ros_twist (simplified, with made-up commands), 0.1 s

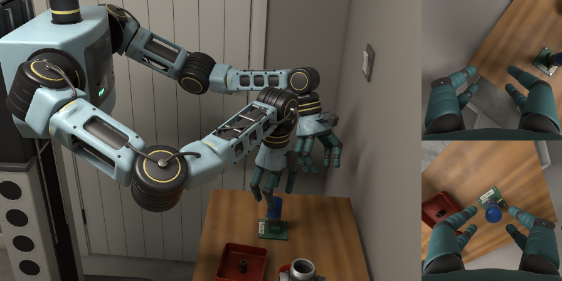R 524 -116 111, 3 2 -100, 60 80 3, 50, tips 19 -31 131, 19 35 130, -19 34 131, -19 -35 131. L 651 23 102, 24 -39 -89, -84 -54 1, 51, tips 19 33 131, 19 -33 131, -19 -33 131, -19 33 131. Base. Camera 441 -991 720, -6 88 -48, 100 7 0

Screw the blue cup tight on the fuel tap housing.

right_twist: {linear: {x: -0.093, y: -0.022, z: 0.068}, angular: {x: 0.16, y: -0.57, z: -0.01}}
right_gripper: {position: 0.049}
right_thumb: {thumb_x: 0.000, thumb_y: 0.000, thumb_z: 0.000}
right_index: {index_x: 0.000, index_y: -0.020, index_z: 0.000}
right_middle: {middle_x: 0.000, middle_y: 0.000, middle_z: 0.000}
right_ring: {ring_x: 0.000, ring_y: 0.000, ring_z: 0.000}
left_twist: {linear: {x: -0.004, y: -0.001, z: 0.003}, angular: {x: 0.00, y: 0.00, z: 0.00}}
left_gripper: {position: 0.050}
left_thumb: {thumb_x: 0.000, thumb_y: 0.000, thumb_z: 0.000}
left_index: {index_x: 0.000, index_y: 0.000, index_z: 0.000}
left_middle: {middle_x: 0.000, middle_y: 0.000, middle_z: 0.000}
left_ring: {ring_x: 0.000, ring_y: 0.000, ring_z: 0.000}
cmd_vel: {linear: {x: 0.000, y: 0.000}, angular: {z: 0.00}}
